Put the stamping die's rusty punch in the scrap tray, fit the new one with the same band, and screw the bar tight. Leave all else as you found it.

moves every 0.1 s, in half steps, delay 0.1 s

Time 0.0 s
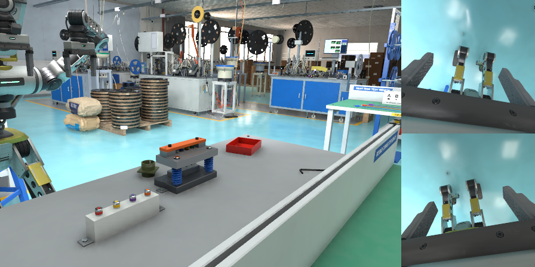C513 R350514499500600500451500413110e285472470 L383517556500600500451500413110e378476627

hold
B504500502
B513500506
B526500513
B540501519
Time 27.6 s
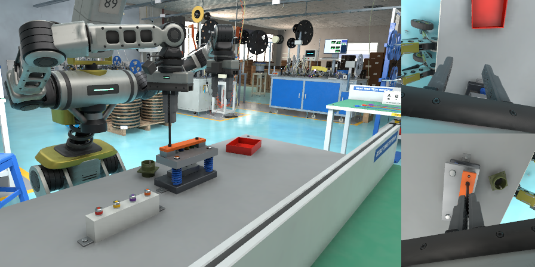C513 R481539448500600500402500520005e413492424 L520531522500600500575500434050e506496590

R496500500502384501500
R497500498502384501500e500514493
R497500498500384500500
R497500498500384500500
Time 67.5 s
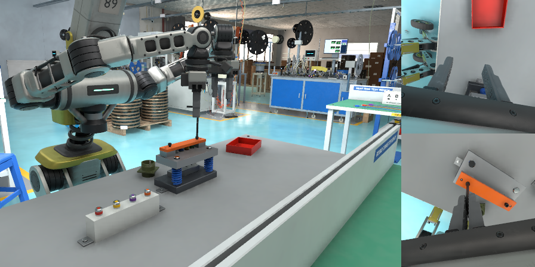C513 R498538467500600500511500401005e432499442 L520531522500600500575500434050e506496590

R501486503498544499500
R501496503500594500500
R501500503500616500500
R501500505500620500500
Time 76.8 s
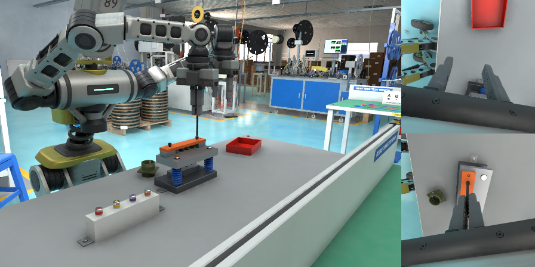C513 R498537467500600500593500464005e428482452 L520531522500600500575500434050e506495590

R500504500
hold
hold
R502502501500452500500
R504502500500402500500
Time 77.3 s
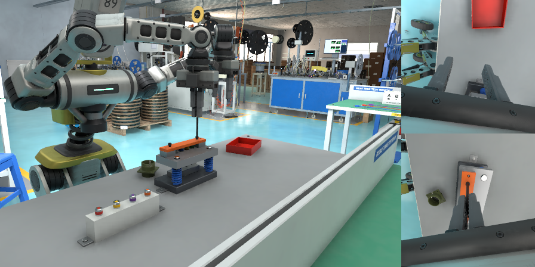C513 R498538467500600500593500464005e428482452 L520531522500600500575500434050e506495590

R504502500502380501500
R504502500502378501500
R503502502500378500500
R502502504501378498500
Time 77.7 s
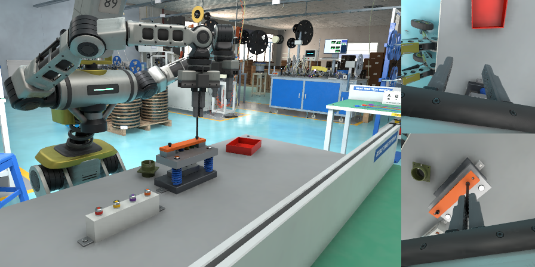C513 R499538467500600500592500540005e429486449 L520531522500600500575500434050e506495590

R502502504500378500500
R502502504502380501500
R502502504502380501500
R501500505500380500500e502510497
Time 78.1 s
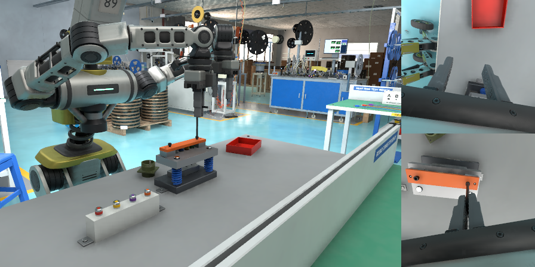C513 R500538467500600500527500596005e431490447 L520531522500600500575500434050e506495590

R500500504501378498500
R500500504501378498500
R498500503502380501500
R498500503500380500500
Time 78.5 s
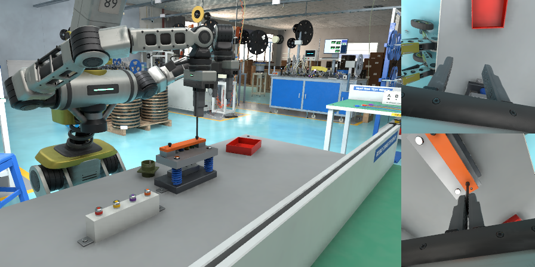C513 R500538468500600500442500581005e431492446 L520531522500600500575500434050e506496590

R496500502500378500500
R496500502503378499500
R497500501502380501500
R497500501500380500500e499506495
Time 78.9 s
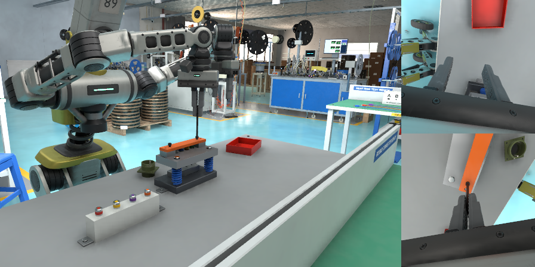C513 R499538468500600500400500507005e432495444 L520531522500600500575500434050e506496590

R496500500500378500500
R497500498502378501500
R498500496502380501500
R498500496500380500500
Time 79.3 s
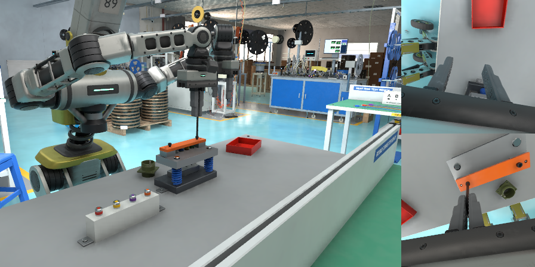C513 R498538468500600500432500427005e432497443 L520531522500600500575500434050e506496590

R498500496500378500500
R499500497500386500500
R501502498500428500500
hold
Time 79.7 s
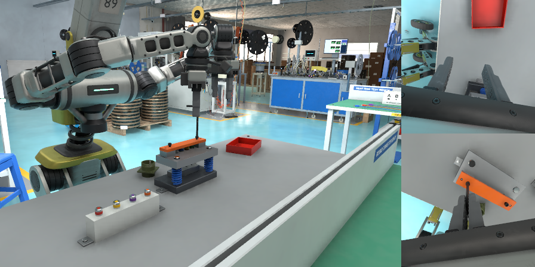C513 R498538468500600500511500401005e432499442 L520531522500600500575500434050e506496590

R500500500
hold
hold
R500492500
R500482500
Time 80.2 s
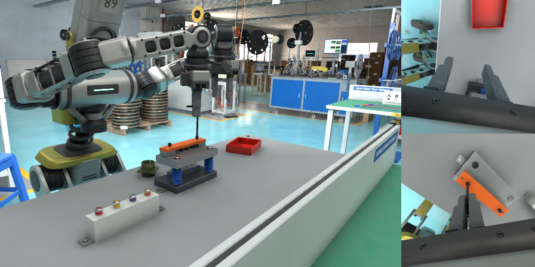C513 R498538467500600500523500403005e432499442 L520531522500600500575500434050e506496590

R500478500
R497480498500504500500
R482476487500508500500 L498502496
R462472473500512500500 L494502490
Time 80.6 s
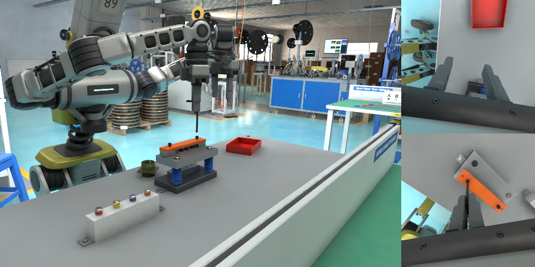C513 R497534467500600500521500402005e432497443 L520531522500600500575500434050e506496590

R438476456502514501500e449480437 L486506469
R419484445502516501500 L476512446
R409488437500516500500 L462520422e507466437
R406490435500514500500 L455524406e506462420
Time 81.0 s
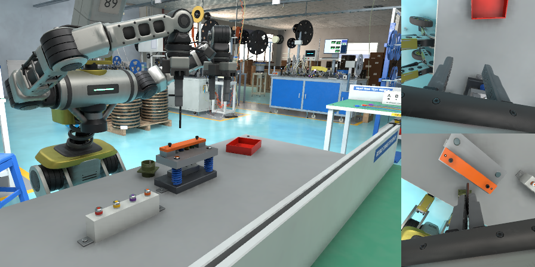C513 R483529457500600500510500401005e422494431 L516533514500600500575500434050e507493586

R404490434501514503500 L453526398e506466408
R404490434501514503500 L453524395e504474403
R404490434499514502500e397490453 L452526397e499480400
R404490434500516500500e393488460 L452526397e494486396
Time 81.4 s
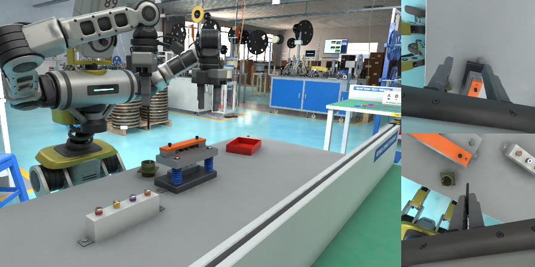C513 R463527444500600500500500400005e403494416 L506538492500600500575500434050e508486567

R406490435502516501500e397502467 L452524397e488490395
R406490435501514503500 L452524397e480496396
R409490437499514502500 L454526401e477504398
R415490443500512500500 L459522408e474510406
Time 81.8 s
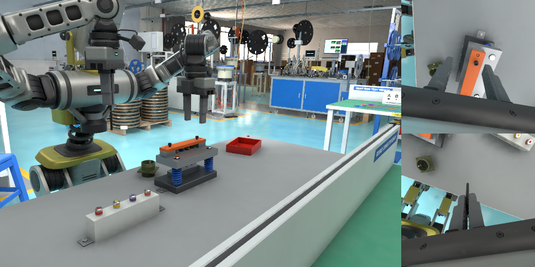C513 R445525431500600500490500401005e381494408 L497543473500600500575500434050e506484545

R438492456500510500500 L467516430e477510428
R459494471499506502500 L478512455e483508455
R482498487 L492506479
hold
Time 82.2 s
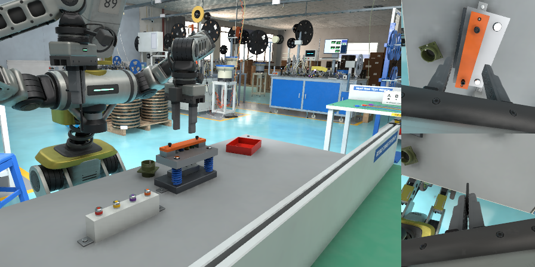C513 R431523421500600500482500402005e367498406 L489547457500600500575500434050e501486529

R500500500 L502500501500502500500
L502500501
hold
hold
L500510500
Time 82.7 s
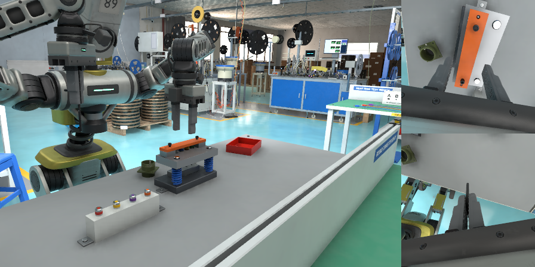C513 R430523421500600500483500402005e366498406 L490547457500600500575500433050e500486528

L500524500
L502538501
L502542501
L500534500
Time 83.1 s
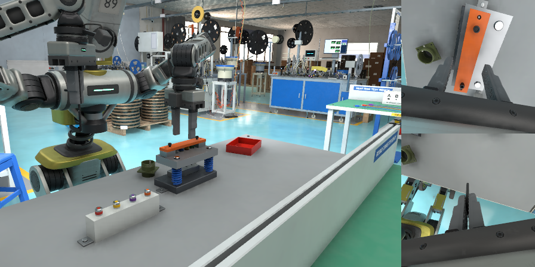C513 R430523421500600500483500402005e366498406 L490552457500600500575500433050e501488528

L500522500
L500510500
hold
hold
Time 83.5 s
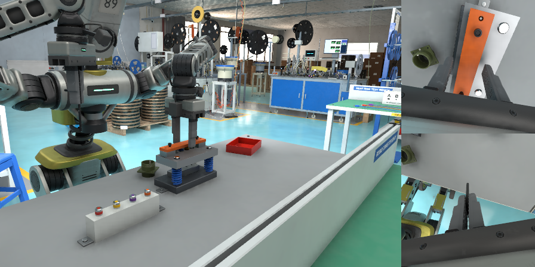C513 R431523421500600500483500402005e366498406 L490557457500600500575500433050e502490527

L500500500500500500460
L500500500500500500460
L500500500500500500460
L500498500500500500490
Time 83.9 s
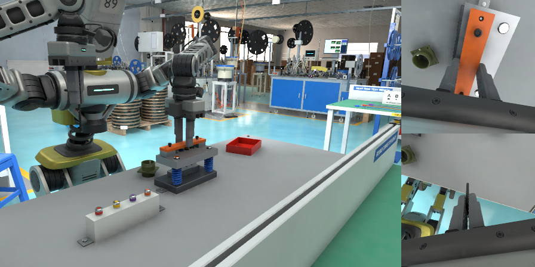C513 R431524421500600500483500402005e366498406 L490557457500600500575500433030e502490527

L500498500500500500490
L500498500500500500490
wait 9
L500494500
L500490500
L498488499
L500488500
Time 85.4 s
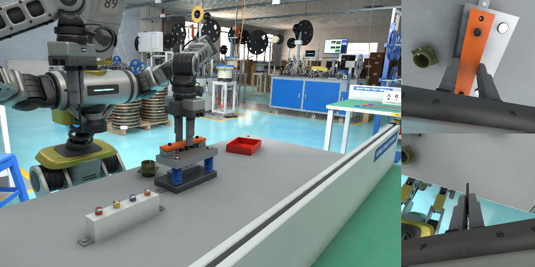C513 R431523421500600500483500402005e366498406 L490556457500600500575500433030e502490527

L500486500
L500484500
L500488500
hold
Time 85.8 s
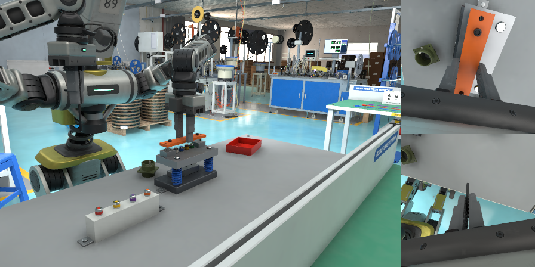C513 R431523421500600500483500402005e366498406 L490554457500600500575500433030e502489527

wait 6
L498498508
L495496520
L493494540
L490494557
